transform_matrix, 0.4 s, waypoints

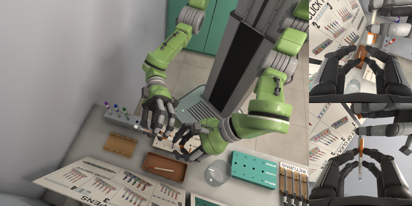R 618 183 312, 57 82 0, -52 37 77, 7, tips 18 -11 146, 18 12 146, -18 10 146, -18 -12 146. L 580 242 265, 55 -38 -75, -58 -82 0, 20, tips 18 18 146, 18 -18 146, -18 -6 145, -18 16 151. Base. Camera 745 354 833, -29 -42 -86, -80 59 -2
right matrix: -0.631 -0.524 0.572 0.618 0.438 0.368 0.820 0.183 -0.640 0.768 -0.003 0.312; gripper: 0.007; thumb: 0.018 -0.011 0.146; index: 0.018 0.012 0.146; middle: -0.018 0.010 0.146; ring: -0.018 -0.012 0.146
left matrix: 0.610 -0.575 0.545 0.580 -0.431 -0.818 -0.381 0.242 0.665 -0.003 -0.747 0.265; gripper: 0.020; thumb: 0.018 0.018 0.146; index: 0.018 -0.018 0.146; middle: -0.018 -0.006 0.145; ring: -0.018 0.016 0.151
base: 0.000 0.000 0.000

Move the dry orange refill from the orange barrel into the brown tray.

right matrix: -0.613 -0.545 0.572 0.631 0.428 0.379 0.820 0.174 -0.664 0.748 0.001 0.328; gripper: 0.000; thumb: 0.018 0.004 0.139; index: 0.018 -0.009 0.135; middle: -0.018 -0.012 0.134; ring: -0.018 0.008 0.136
left matrix: 0.610 -0.575 0.545 0.580 -0.432 -0.818 -0.380 0.242 0.665 -0.003 -0.747 0.265; thumb: 0.018 0.018 0.147; index: 0.018 -0.017 0.146; middle: -0.018 0.007 0.139; ring: -0.018 0.001 0.146
